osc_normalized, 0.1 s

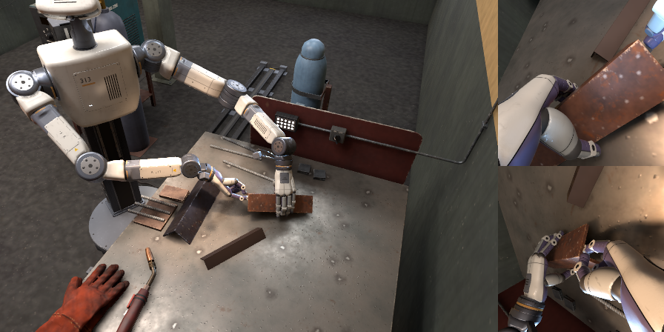R 582 324 122, 25 97 0, 44 -12 -89, 0, tips 33 78 94, 29 104 123, 5 41 64, -10 38 59, -22 37 55. L 666 408 30, -2 -5 -100, -87 50 -1, 85, tips 14 -1 125, 20 -106 124, 4 -96 125, -13 -101 122, -28 -105 101. Base. Camera 1371 -238 1091, -60 43 -68, 57 82 2

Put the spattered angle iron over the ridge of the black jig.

[0.000, 0.000, 0.000, 0.000, 0.000, 0.000, 1.00, 0.000, 0.000, 0.000, -0.001, 0.007, -0.002, 0.000, 0.000, 0.000, 0.000, 0.000, 0.000, 0.000, 0.000, 0.000, 0.000, 0.000, 0.000, 0.000, 0.000, 0.000, -0.44, 0.000, 0.000, 0.000, 0.000, 0.000, 0.000, 0.000, 0.000, 0.000, 0.000, 0.000, 0.000, 0.000, 0.000, 0.000, 0.000, 0.000, 0.000]
